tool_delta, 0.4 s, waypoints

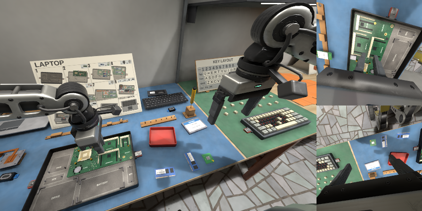R 204 228 239, 0 100 0, -96 0 -29, 110. L -202 367 225, 0 100 0, 30 0 -96, 22. Base. Head -17 39. Camera 423, 0 63 78, 100 0 0

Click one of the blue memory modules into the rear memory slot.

R500499500 L513509500500500515540 B500500500
